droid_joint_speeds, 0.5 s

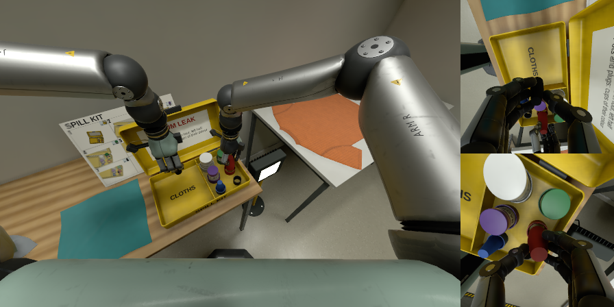R joints 106 6 -118 90 -63 15 -155, 524 3 101, 1 1 -100, 86 -51 0, 28, tips 0 -22 145, 23 17 146, 0 25 147, -23 16 146. L joints 123 42 -118 126 -72 17 5, 433 198 202, -1 0 -100, 97 26 -1, 17, tips 0 17 144, 23 -11 145, 0 -18 147, -23 -11 145. Torso joints 779. Base. Head 0 52. Camera 131 2 648, 61 0 -79, 0 -100 0

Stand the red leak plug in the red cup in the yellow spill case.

[-0.04, -0.01, -0.02, -0.02, 0.03, -0.03, -0.01, 0.89, 0.000, 0.000, 0.000, 0.000, 0.000, 0.000, 0.000, 0.000, 0.000, 0.000, 0.000, 0.000, 0.00, 0.00, 0.00, 0.00, 0.00, 0.00, 0.00, 0.98, 0.000, 0.000, 0.000, 0.000, 0.000, 0.000, 0.000, 0.000, 0.000, 0.000, 0.000, 0.000, 0.000, 0.000, 0.000, 0.000, 0.00, 0.00]
